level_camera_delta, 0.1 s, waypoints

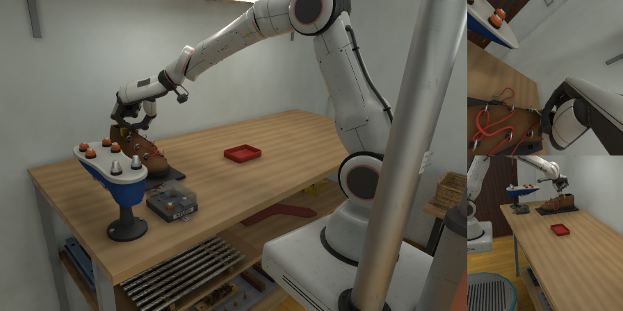R -316 318 981, -28 92 28, -95 -22 -24, 0, tips 24 58 155, 27 75 157, 9 63 91, -15 60 82, -31 59 74. Base. Camera 445, 2 37 93, 100 -4 0

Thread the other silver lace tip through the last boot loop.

R496504501515494502501t501505498i501495497m500500500r500500500l501499500 B500500500
